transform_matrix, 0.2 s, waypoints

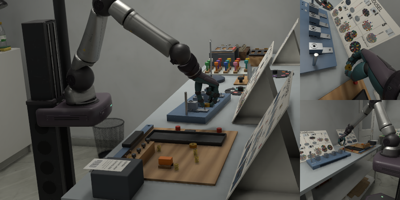R 587 -73 95, 0 0 -100, 81 58 0, 16, tips 15 31 124, 23 61 125, 6 62 125, -10 42 57, -22 42 51. Base. Camera 717 -1793 568, -19 95 -25, 98 18 -6
matrix: -0.585 0.811 0.002 0.587 0.811 0.585 -0.001 -0.073 -0.002 0.002 -1.000 0.095; gripper: 0.016; thumb: 0.015 0.031 0.124; index: 0.023 0.061 0.125; middle: 0.006 0.062 0.125; ring: -0.010 0.042 0.057; little: -0.022 0.042 0.051
base: 0.000 0.000 0.000

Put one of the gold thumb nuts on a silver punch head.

matrix: -0.729 0.685 0.000 0.577 0.685 0.729 0.003 0.000 0.002 0.002 -1.000 0.092; gripper: 0.000; thumb: 0.018 0.059 0.112; index: 0.021 0.046 0.119; middle: 0.005 0.047 0.119; ring: -0.010 0.042 0.056; little: -0.021 0.041 0.052
